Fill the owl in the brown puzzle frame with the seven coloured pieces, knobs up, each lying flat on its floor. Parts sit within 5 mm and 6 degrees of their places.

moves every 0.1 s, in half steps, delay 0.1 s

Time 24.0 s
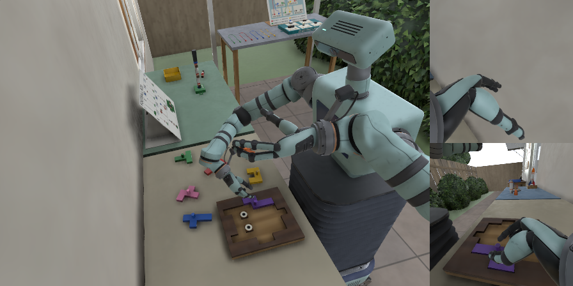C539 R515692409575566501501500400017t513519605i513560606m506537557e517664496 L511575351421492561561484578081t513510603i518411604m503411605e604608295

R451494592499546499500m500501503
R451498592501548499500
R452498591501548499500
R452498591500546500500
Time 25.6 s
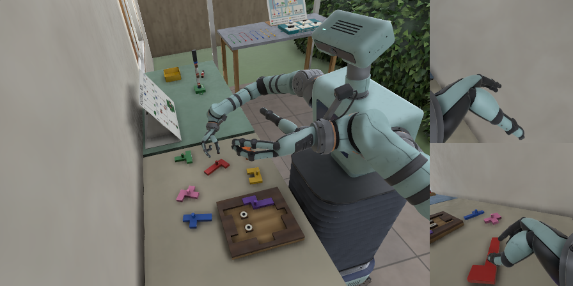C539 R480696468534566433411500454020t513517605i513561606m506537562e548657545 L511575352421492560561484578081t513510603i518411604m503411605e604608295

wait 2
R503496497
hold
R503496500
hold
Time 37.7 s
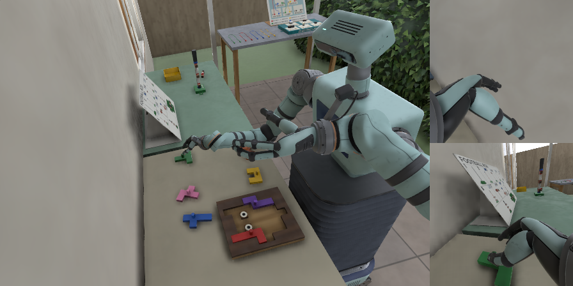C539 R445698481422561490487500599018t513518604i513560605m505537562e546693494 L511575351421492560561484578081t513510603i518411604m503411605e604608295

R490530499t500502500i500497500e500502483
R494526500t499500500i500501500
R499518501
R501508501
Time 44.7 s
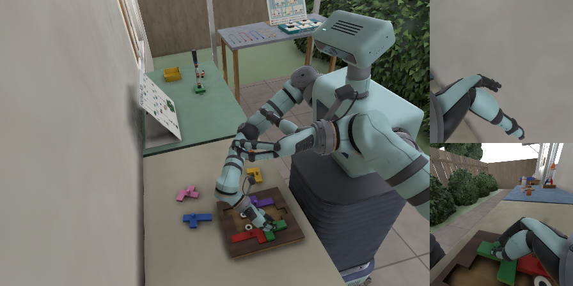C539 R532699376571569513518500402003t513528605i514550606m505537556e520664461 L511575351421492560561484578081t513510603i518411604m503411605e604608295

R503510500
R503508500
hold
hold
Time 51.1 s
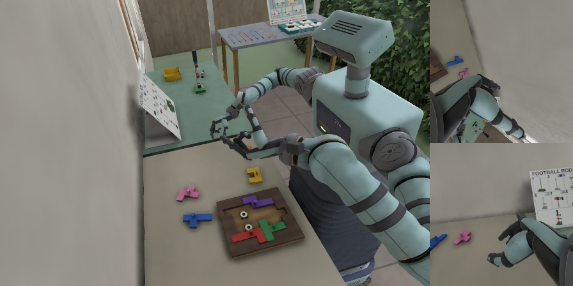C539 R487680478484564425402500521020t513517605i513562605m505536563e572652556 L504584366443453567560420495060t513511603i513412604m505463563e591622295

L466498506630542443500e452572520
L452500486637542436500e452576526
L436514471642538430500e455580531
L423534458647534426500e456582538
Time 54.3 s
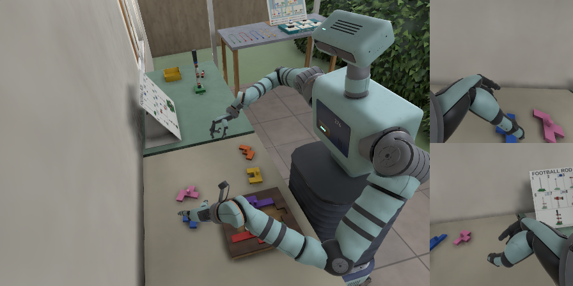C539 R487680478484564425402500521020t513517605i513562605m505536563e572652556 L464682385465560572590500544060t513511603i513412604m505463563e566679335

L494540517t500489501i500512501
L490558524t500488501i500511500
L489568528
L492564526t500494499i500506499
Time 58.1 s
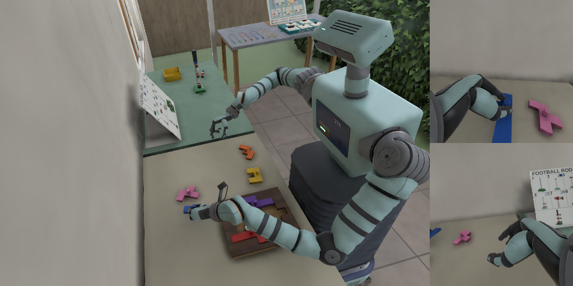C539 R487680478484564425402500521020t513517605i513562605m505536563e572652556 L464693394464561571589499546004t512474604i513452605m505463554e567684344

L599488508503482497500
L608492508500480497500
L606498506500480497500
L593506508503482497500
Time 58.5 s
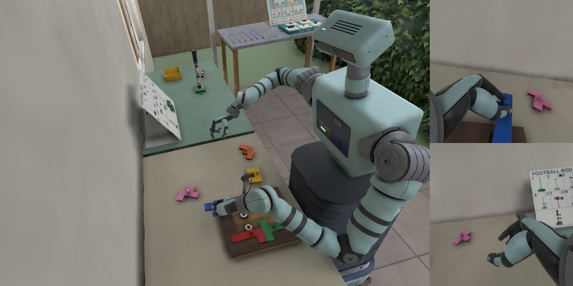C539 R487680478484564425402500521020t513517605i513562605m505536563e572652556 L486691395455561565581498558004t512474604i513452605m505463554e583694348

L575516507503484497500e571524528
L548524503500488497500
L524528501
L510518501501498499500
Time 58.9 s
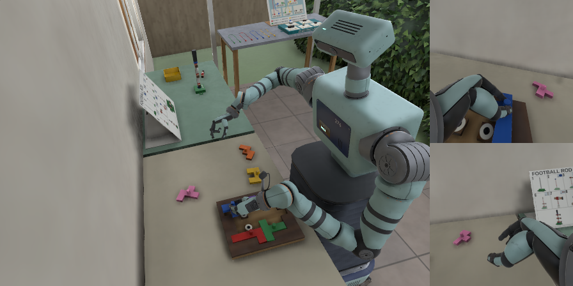C539 R487680478484564425402500521020t513517605i513562605m505536563e572652556 L499695396449561561575496566004t512474604i513452605m505463554e599700355

L503506500
hold
hold
L503496497499498501500
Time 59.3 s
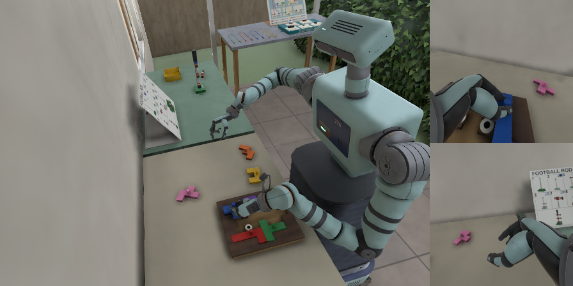C539 R487680478484564425402500521020t513517605i513562605m505536563e572652556 L499698396449561561574495567004t512474604i513452605m505463554e601700355

L503498497
L503504497
L503508497
L501508499
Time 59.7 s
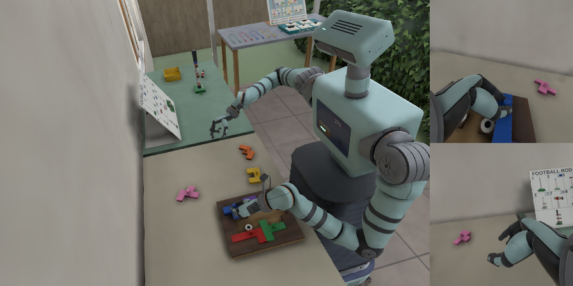C539 R487680478484564425402500521020t513517605i513562605m505536563e572652556 L500699396448561560574496568004t512474604i513452605m505463554e602700356

L501510499
L503510500
L501508501
L500504500
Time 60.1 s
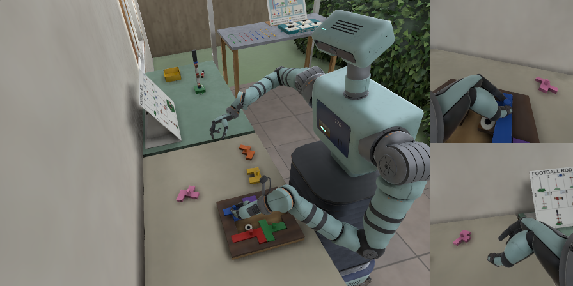C539 R487680478484564425402500521020t513517605i513562605m505536563e572652556 L500701396448561560574496568004t512474604i513452605m505463554e603701355

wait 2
Lt501495499i501504499
Lt500499500i500499500
Lt500501500
L501494499t500502500i500498500
L500472500t500502500i499498500
L492450506t500503500i499497500e465494496
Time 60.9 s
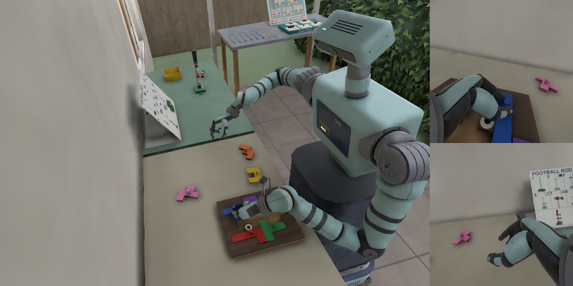C539 R487680478484564425402500521020t513517605i513562605m505536563e572652556 L499702396448561560574496567007t512476605i513451606m505463554e603701355

L462446521500498503500t500508500i499489500m500501502e424482483
L434454539500496503500i500489500m500501506e392470484
L418472546500496503500t501504500e390464498
L411488550500496503500e395456503
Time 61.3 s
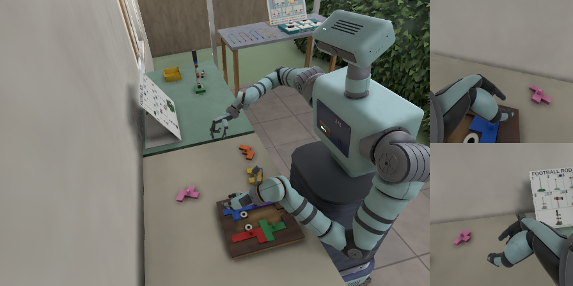C539 R487680478484564425402500521020t513517605i513562605m505536563e572652556 L491692401447561559573497569016t512482605i513443606m505464556e587697353

L410496551500496503500m500499504e395446506
L413502549500496503500e412450523
L421508543501496504500e432460540
L431512539501496504500e447466546
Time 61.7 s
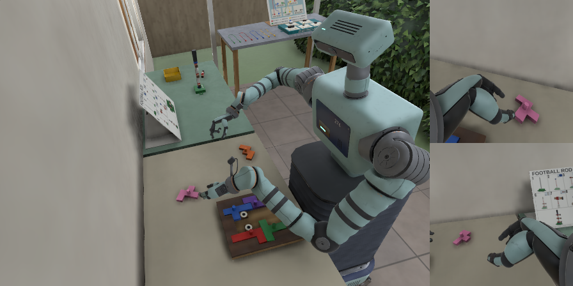C539 R487680478484564425402500521020t513517605i513562605m505536563e572652556 L470691412444560557570499571019t513483605i513439606m505464561e565686357

L446516531500498503500e459470541
L463516523499498501500e472478531
L483508511
hold
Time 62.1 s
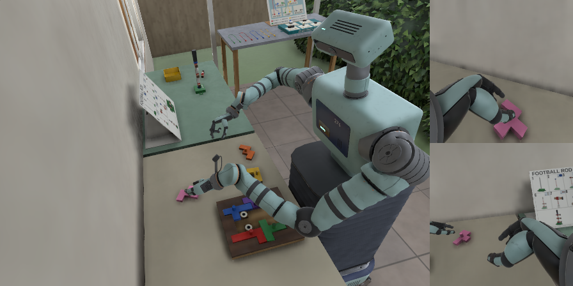C539 R487680478484564425402500521020t513517605i513562605m505536563e572652556 L457695420441559556569500573020t513483605i513439606m505463562e556680365

hold
hold
L494512506t500497500i500502500
L489528511t500495499i500505499
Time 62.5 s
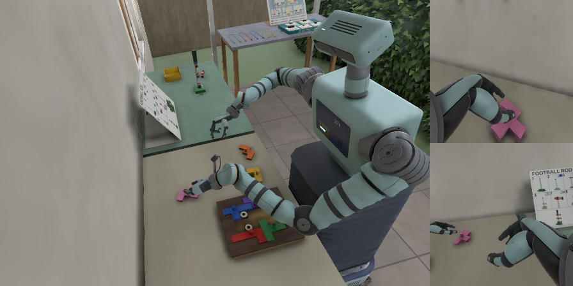C539 R487680478484564425402500521020t513517605i513562605m505536563e572652556 L457695420441559555569500573020t513483605i513439606m505463562e556680366

L492532511t500498500i500502500
L494530509
L497526506
L500518500
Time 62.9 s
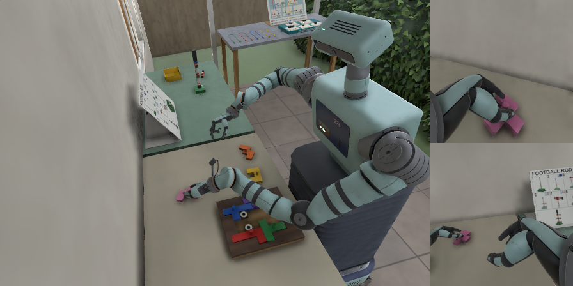C539 R487680478484564425402500521020t513517605i513562605m505536563e572652556 L454703423441559556569500573015t513480604i513441605m505463562e555679370

L501508499
hold
L504496499500502500500
L504496499
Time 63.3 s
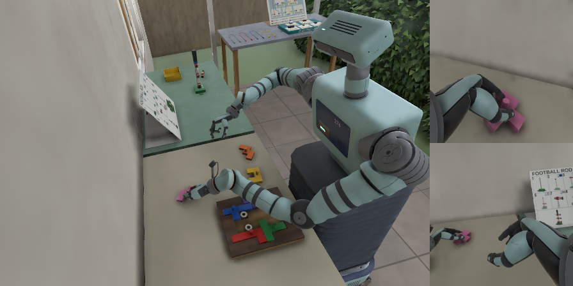C539 R487680478484564425402500521020t513517605i513562605m505536563e572652556 L454706423441559556569500573016t513481605i513441606m505463562e555679371

hold
Lt500497500i500503500
L501496499t500495500i500505500
Li500506500
Lt500495500i500506500
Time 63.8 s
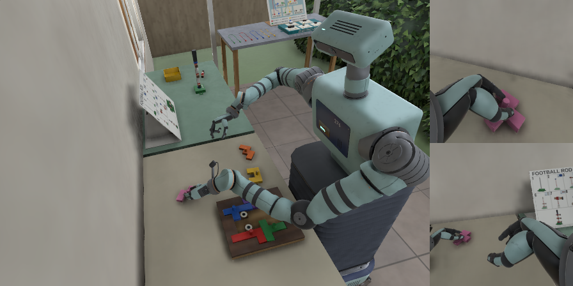C539 R487680478484564425402500521020t513517605i513562605m505536563e572652556 L454706423442559556569500572012t513478605i513444606m505463562e555679370

Lt500496500i500506500
Lt499496500i500506500
Lt500496500i501506500
Lt500499499i501503499
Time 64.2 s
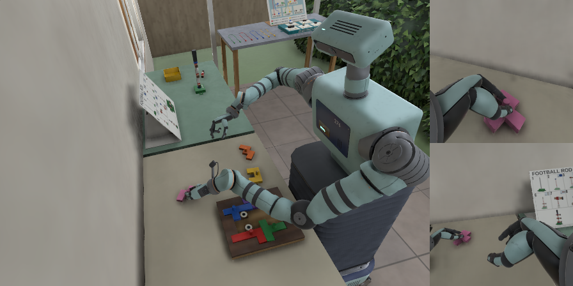C539 R487680478484564425402500521020t513517605i513562605m505536563e572652556 L454706423442559556569500572005t513474605i513449606m505463562e555679370

Lt500495498i501506497m500500499
Lt501491497i501509496m500500497
Li501508497
L501486499i501507498m500500497
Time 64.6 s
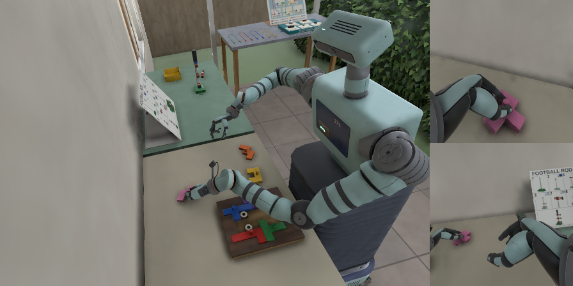C539 R487680478484564425402500521020t513517605i513562605m505536563e572652556 L454706423442559556569500572003t513473604i513452605m505463560e555679370

L501476499m500500497
L504462499e493492493
L503452497m500500497e490490493
L501454499e491490497
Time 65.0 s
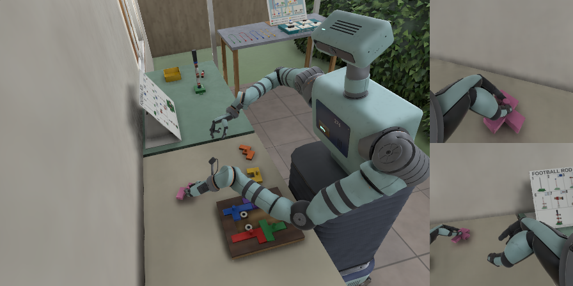C539 R487680478484564425402500521020t513517605i513562605m505536563e572652556 L454701423442559556569500572003t513473604i513451605m506463557e554678369

L503462500
L503476500m500500498
hold
hold
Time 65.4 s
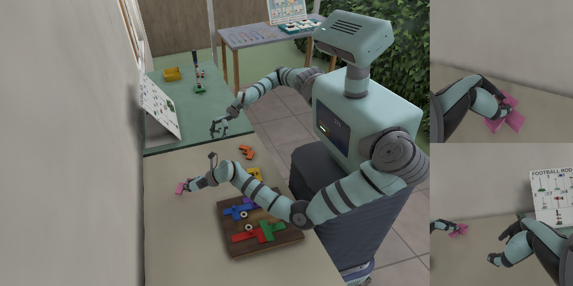C539 R487680478484564425402500521020t513517605i513562605m505536563e572652556 L454694423442559556569500572003t513473604i513451605m506463555e553677369

Lm500499498
L506494497
L523490489501506501500
L545486480501516501500
L566484470500524500500
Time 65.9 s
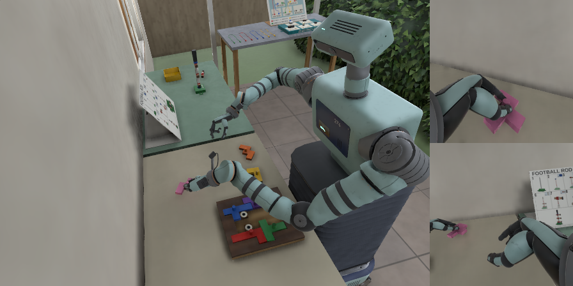C539 R487680478484564425402500521020t513517605i513562605m505536563e572652556 L455693423442559556570500572004t513473604i513451605m506462553e555678367

L580482464500530500500e539516406
L589484461501534501500e543504394
L593488463501536501500e546494394
L593492463500538500500
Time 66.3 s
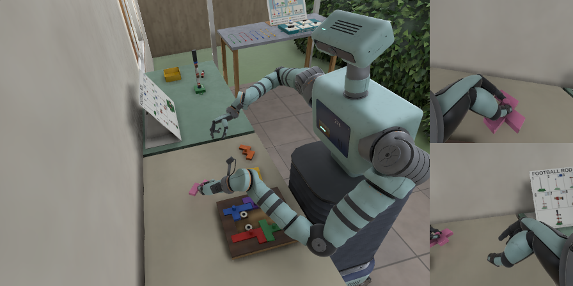C539 R487680478484564425402500521020t513517605i513562605m505536563e572652556 L470690416453558566582501557004t513473604i513451605m506462553e564683347

L593496463500538500500
L592498461501538499500
L593498460501538499500
L593498460501536499500
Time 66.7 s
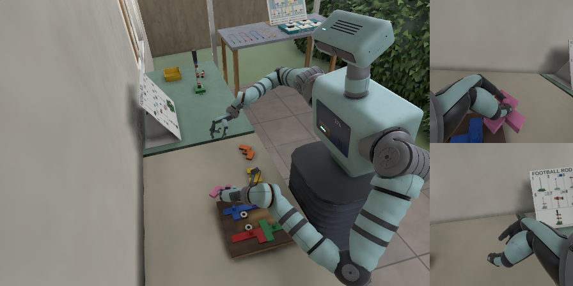C539 R487680478484564425402500521020t513517605i513562605m505536563e572652556 L491689409472558577594501533004t513473604i513451605m506462553e575678325

L593498463501536499500
L593498463500538500500e536406421
L592498464500538500500e526392428
L589502464501536499500e517384441
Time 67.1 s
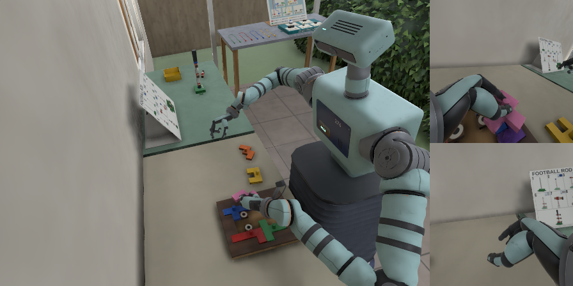C539 R487680478484564425402500521020t513517605i513562605m505536563e572652556 L514689399496558581600501503004t513473604i513451605m506462553e586663307

L583504467501534499500
L569514473501530499500
L549526479501522499500
L527530487501512499500
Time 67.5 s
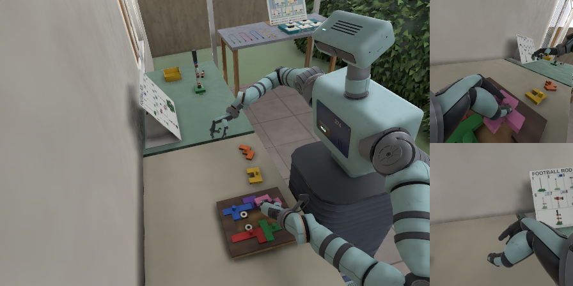C539 R487680478484564425402500521020t513517605i513562605m505536563e572652556 L533691393517558580598501479004t513473604i513451605m506462553e587639297

L510530496500506500500
L504516501500504500500
hold
L503498500
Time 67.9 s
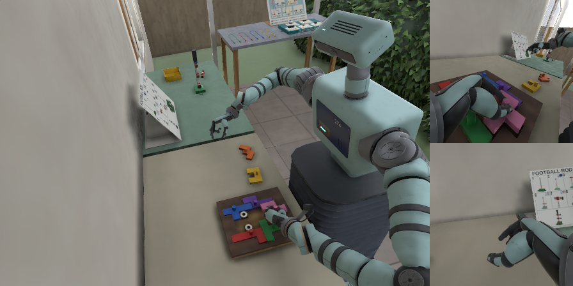C539 R487680478484564425402500521020t513517605i513562605m505536563e572652556 L536698391521557579596501473004t513473604i513451605m506462553e582634298

hold
hold
L500500500
L499502499499502501500
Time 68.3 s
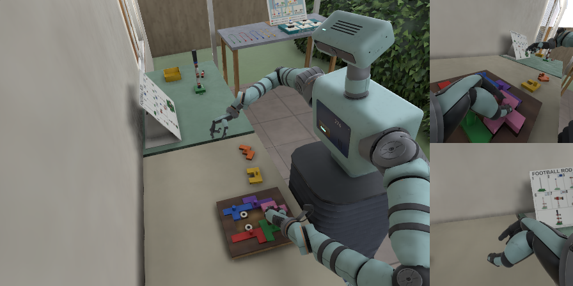C539 R487680478484564425402500521020t513517605i513562605m505536563e572652556 L536698391522557579596501473004t513473604i513451605m506462553e582634298

L501504499
L503506500
L503510500
L503510500
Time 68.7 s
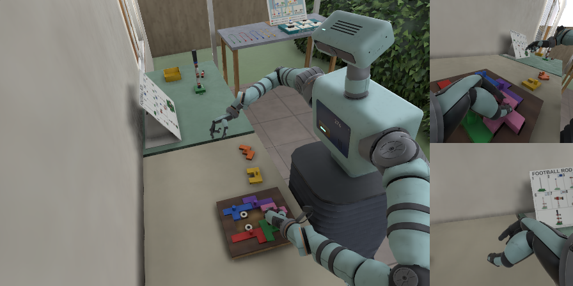C539 R487680478484564425402500521020t513517605i513562605m505536563e572652556 L536700390522558579596501472004t513473604i513451605m506462553e581634299

L504510501500502500500
L504510501
L503506500
Lt498499500
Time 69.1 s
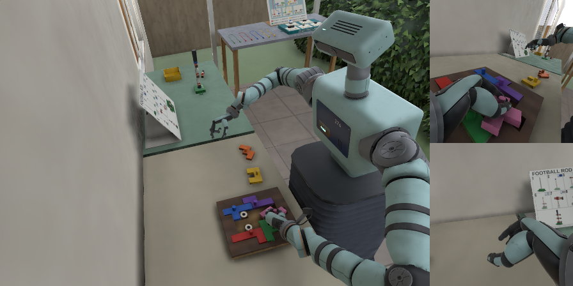C539 R487680478484564425402500521020t513517605i513562605m505536563e572652556 L536702391523557579596501471000t515467603i514456604m506462553e580635299

Lt497499500
hold
L503498500i500504499
L503492500t496499500
L503484500i501504499
L501480501
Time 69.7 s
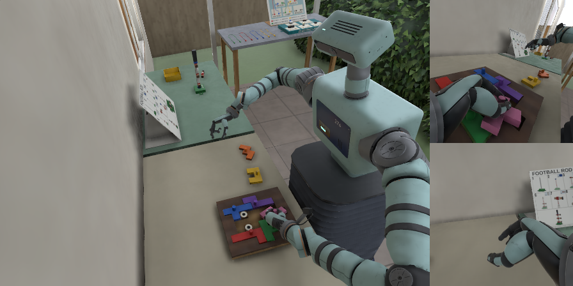C539 R487680478484564425402500521020t513517605i513562605m505536563e572652556 L536702391523557579596501471000t516467603i514456604m506462553e580635299

L501480501t499500500i500501500m500501501
L503486500i500500501m500501503
Lt500499500i500501500
Lt500499501i500501501m500501509
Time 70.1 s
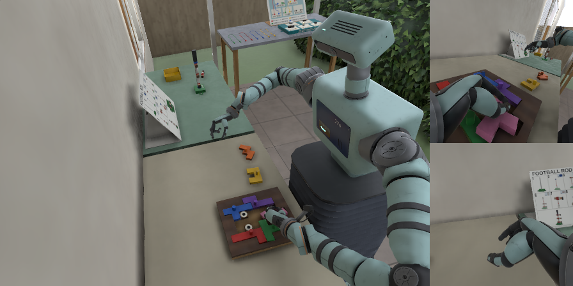C539 R487680478484564425402500521020t513517605i513562605m505536563e572652556 L537698391523558579596501471000t513468603i514457605m506463554e581633299

hold
Lt500498501
Lt500504501i499494500
Lt500510500i499489500
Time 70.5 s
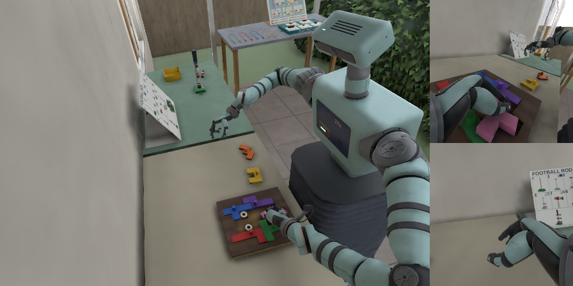C539 R487680478484564425402500521020t513517605i513562605m505536563e572652556 L537698391523557579596501471000t513468604i514456606m506464562e581633299

Lt500515500i499483500
Li499485499
L501492499
L503474497
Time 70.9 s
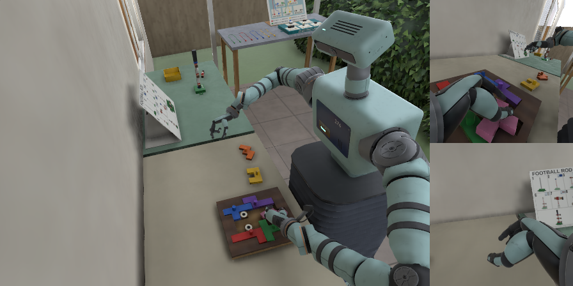C539 R487680478484564425402500521020t513517605i513562605m505536563e572652556 L537698391523557579596501471011t513478605i513445606m506464563e581633299

L501460493497500500500
L498460479486500503500
L497466469479502504500
L496478467482502504500
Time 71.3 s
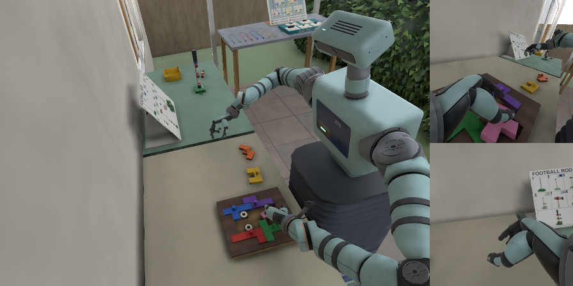C539 R487680478484564425402500521020t513517605i513562605m505536563e572652556 L536692388522562576596501471019t513482605i513438606m506464563e582625298

L496490470486502503500
L498496484
L500496497497500500500
hold
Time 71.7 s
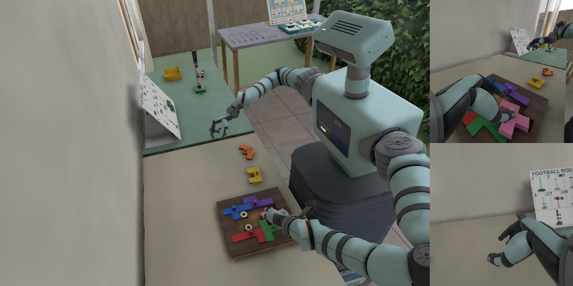C539 R487680478484564425402500521020t513517605i513562605m505536563e572652556 L535689382521569569595500470019t513483605i513438606m506464563e582615298

L503498500
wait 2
L501498501
L503500503
hold
